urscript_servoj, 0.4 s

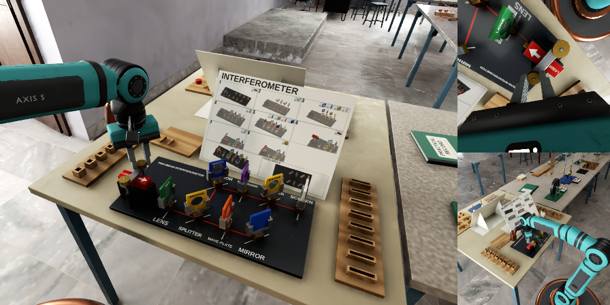R joints -5 -14 118 0 77 -63, 502 39 121, 0 0 -100, -93 37 0, 24. Base. Camera 200 -468 580, 64 47 -61, 61 -79 3
servoj([-0.0900, -0.2513, 2.0532, -0.0028, 1.3356, -1.1049])
rq_move(199)
set_base([0.000, 0.000, 0.0000])

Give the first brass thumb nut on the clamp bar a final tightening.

servoj([-0.0897, -0.2522, 2.0541, -0.0021, 1.3350, -0.1120])
rq_move(255)
set_base([0.000, 0.000, -0.0001])
